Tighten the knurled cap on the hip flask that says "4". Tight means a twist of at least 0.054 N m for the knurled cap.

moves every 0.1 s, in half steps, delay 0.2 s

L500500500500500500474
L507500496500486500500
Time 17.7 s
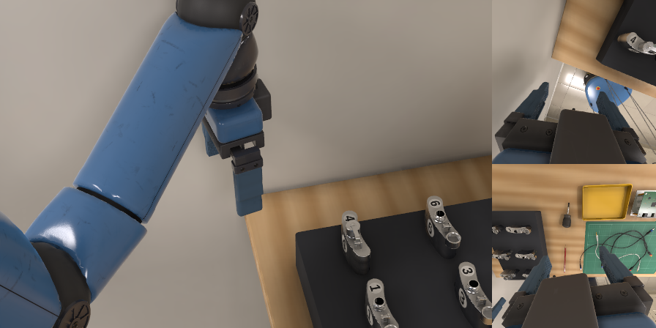C545 R579640335500600500536500407094e525592278 L486667414500600500536500407094e447632348

L518498490500464500500
L530496486500442500500
L537496482500424500500
L543498479500414500500
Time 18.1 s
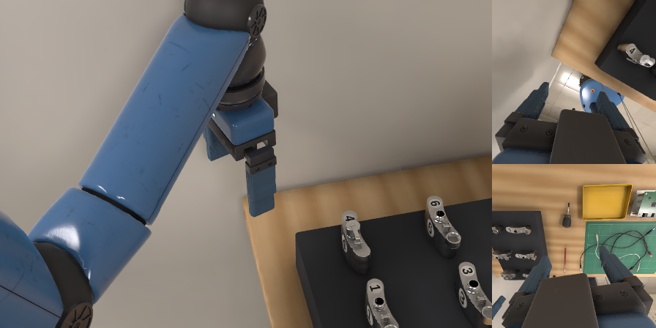C545 R579640335500600500536500407094e525592278 L490667412500600500559500419079e449632348

L545496479500412500500
L543494479500412498500
L543494479500410498500
L545496479500412500500
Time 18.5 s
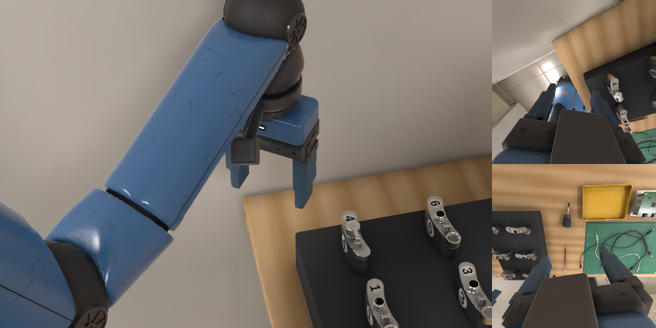C545 R579640335500600500536500407094e525592278 L499666407500600500596500473068e452632347

L545494479500412500500
L543492481500410498500
L543492481500412498500
L541494479500418500500
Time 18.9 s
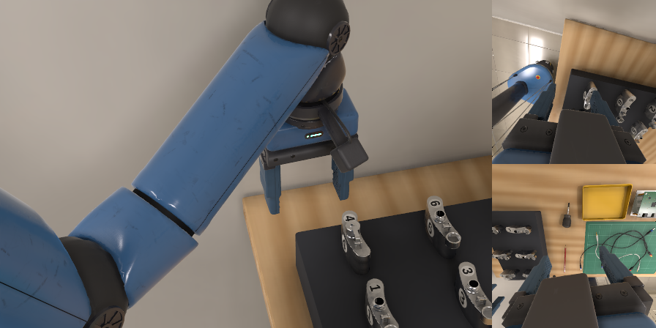C545 R579640335500600500536500407094e525592278 L509665403500600500592500540068e457630347

L535494483500428500500
L526492488500444500500
L518494490500460500500
L511498494500476498500
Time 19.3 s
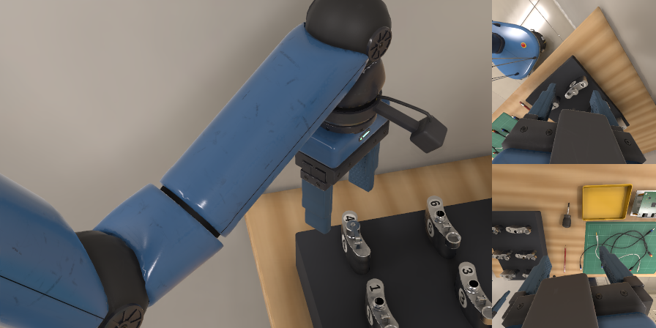C545 R579640335500600500536500407094e525592278 L517664399499600500558500581068e461629348

L505498497500488498500
hold
hold
hold
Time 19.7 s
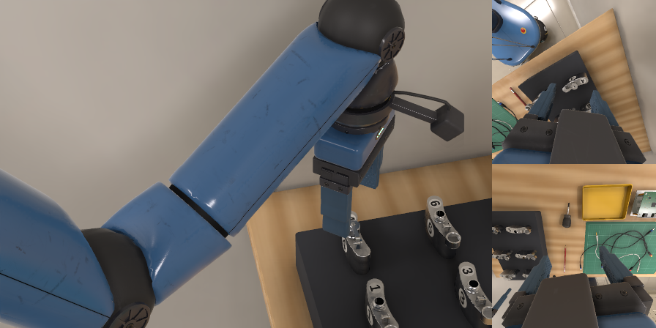C545 R579640335500600500536500407094e525592278 L518663398500600500548500588068e462629348

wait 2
L495518503
L489534506
L489538506
L493532506500500500460
L496524503500500500460
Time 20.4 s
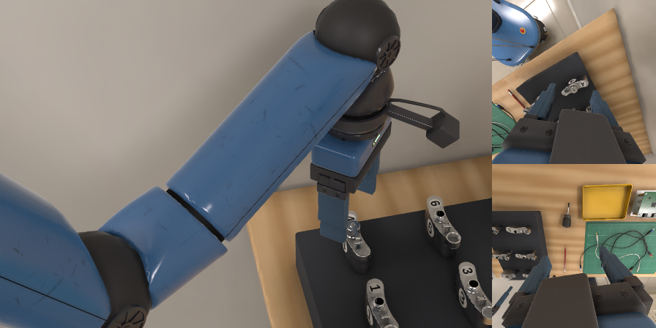C545 R579640335500600500536500407094e525592278 L517668399500600500548500588068e460629347

L500518500502500500460
L500510498502500500460
L500502498500500500460
L500498500500500500473
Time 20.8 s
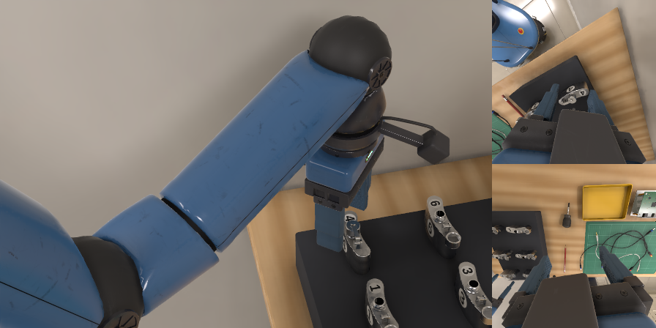C545 R579640335500600500536500407094e525592278 L517673400500600500548500588043e459630346

hold
hold
L500500500500508500500
L503500504500550500500
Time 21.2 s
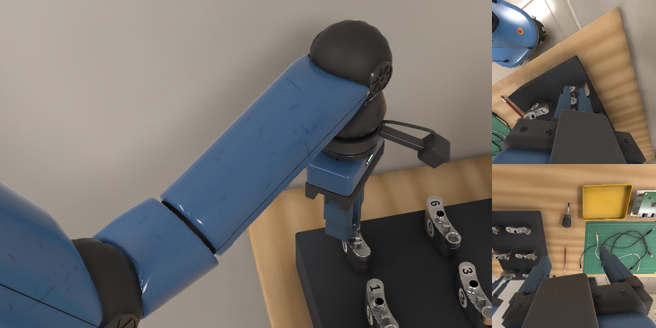C545 R579640335500600500536500407094e525592278 L517673400500600500548500588015e459630346

L507500507500592500500
L509500506500610500500
L511500506500616500500
L511500502500616500500
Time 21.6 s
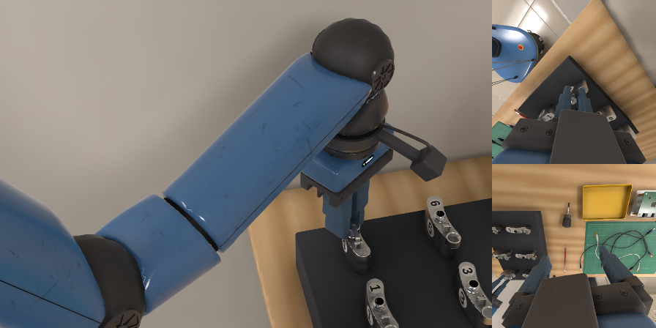C545 R579640335500600500536500407094e525592278 L517673401500600500583500556015e460629347

L512498500500614500500
L512498498500614500500
L511498496500608500510
L507498496500566500508
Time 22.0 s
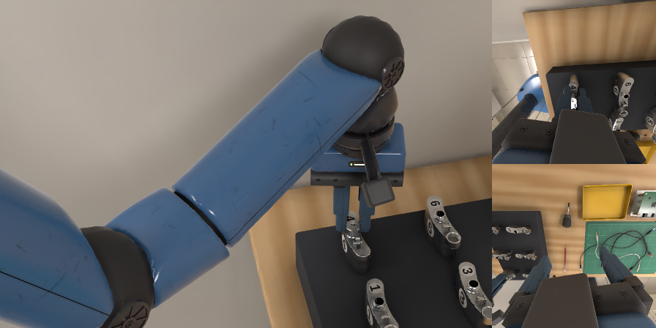C545 R579640335500600500536500407094e525592278 L520673401500600500596500471015e462628348

L502498500500522498500
hold
L498500500500492500500
L496500501500450500500
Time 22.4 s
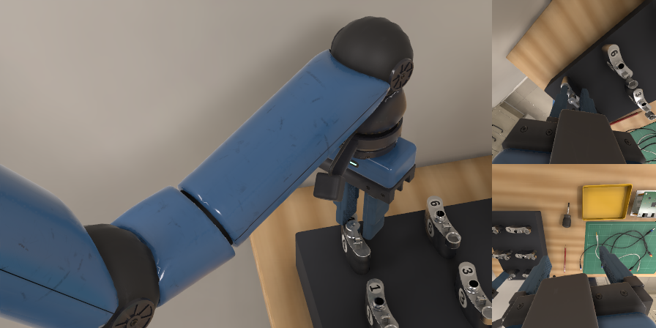C545 R579640335500600500536500407094e525592278 L521673401500600500577500436025e462628348

L490500502500406500500
L488500502500388500500
L488500500500384500500
L487498499500384500500
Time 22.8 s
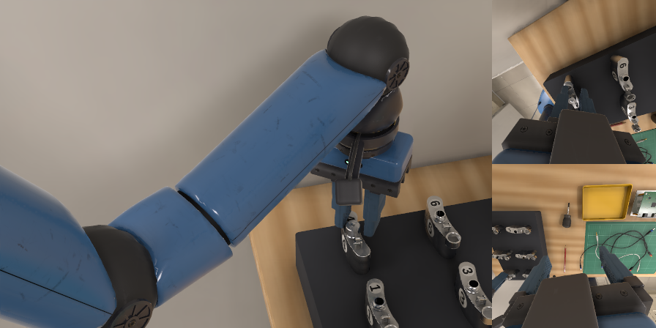C545 R579640335500600500536500407094e525592278 L520673401500600500598500478023e461629348

L487498497500384500500
L488500492500386500500
L492500491500394500486
L497498495500434500500
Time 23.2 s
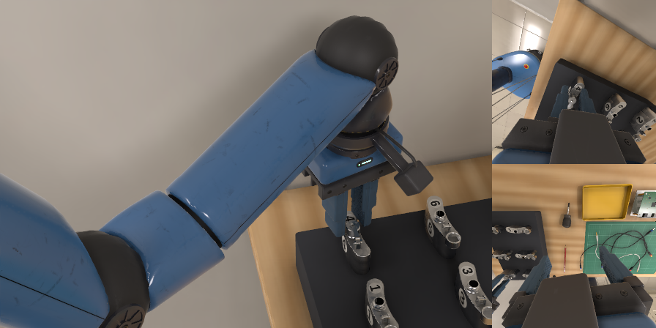C545 R579640335500600500536500407094e525592278 L517673401500600500579500562023e459630347

hold
hold
hold
L500500500500500500500
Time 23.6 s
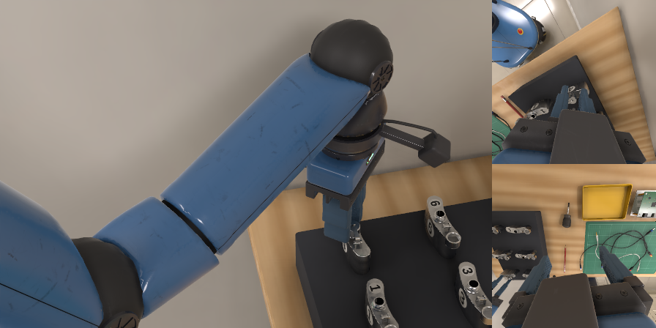C545 R579640335500600500536500407094e525592278 L517673400500600500548500588015e459630346

L500500500500508500500
L503500504500548500494
L506500507500592500500
L509500506500612500500
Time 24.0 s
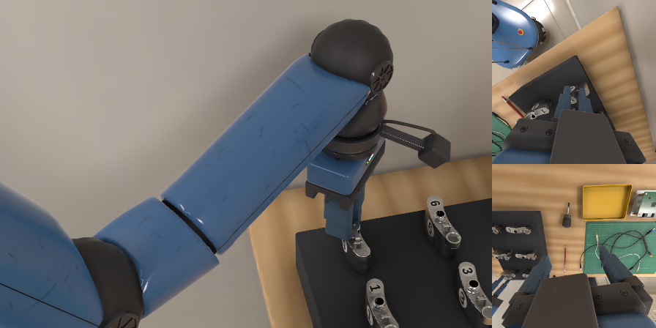C545 R579640335500600500536500407094e525592278 L517673400500600500555500584015e459630347

L511500506500616500500
L511500502500616500500
L512500500500614500500
L512500498500614500500
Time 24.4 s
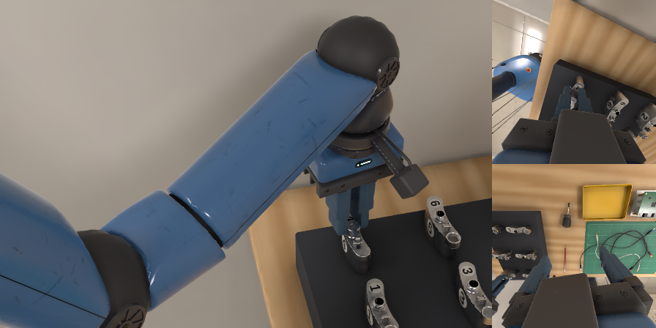C545 R579640335500600500536500407094e525592278 L519673401500600500599500515015e461629348

L511500496500608500500
L507500496500566500500
L502500500500522500500
L502500500500504498500
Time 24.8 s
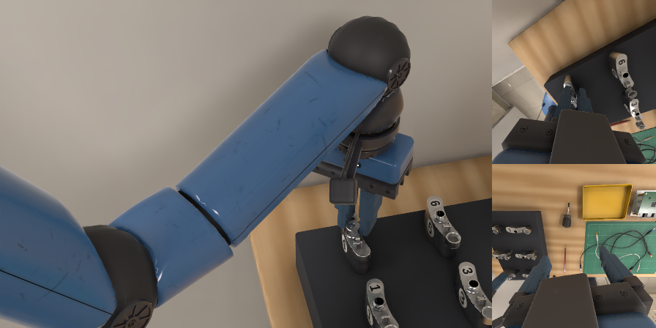C545 R579640335500600500536500407094e525592278 L521673401500600500579501439015e462628348

hold
L500500500500500500500
L500500500500500500510
L500500500500500500508
hold
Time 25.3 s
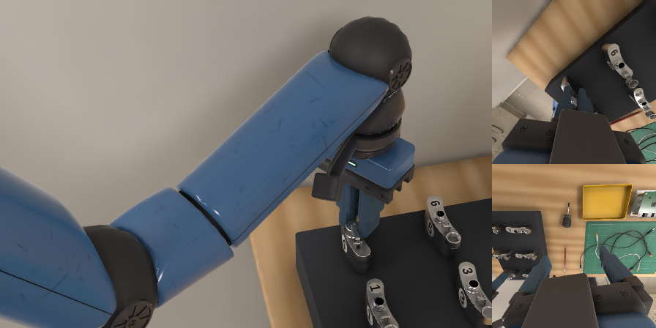C545 R579640335500600500536500407094e525592278 L521673400500600500576500436015e462628348

hold
L500500500500492500500
L496500503500450500500
L491498504500406500500
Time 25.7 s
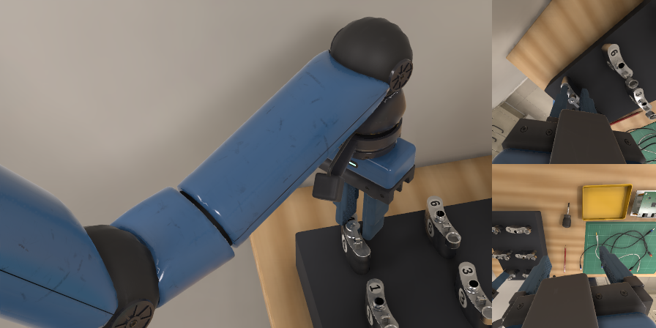C545 R579640335500600500536500407094e525592278 L521673400500600500577500436023e462628348

L486498503500388500500
L486500501500384500500
L487500499500384500500
L489500494500384500500
